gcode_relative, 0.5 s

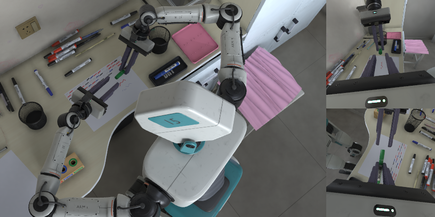R 457 -162 877, -2 58 -82, 100 5 0, 14. L 453 -77 899, 4 -91 -42, -100 -4 0, 34. Base. Camera 15 337 2335, 14 -30 -94, -80 -60 7

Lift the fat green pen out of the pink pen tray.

T1 G91 G1 X0.2 Y1.2 Z-5.1 A0.0 B0.0 C0.0 S0.4
T2 G91 G1 X-1.0 Y-0.5 Z0.6
